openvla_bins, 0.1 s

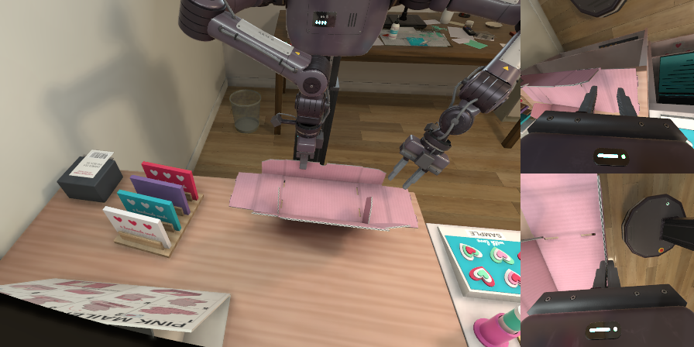R 130 -28 857, 2 71 71, 15 -70 70, 2. L 395 19 808, -38 72 58, 84 54 -11, 36. Base. Camera 1498, -2 -71 -71

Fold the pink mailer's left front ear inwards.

128 128 128 128 128 128 0 129 121 136 121 128 138 8 128 128 128
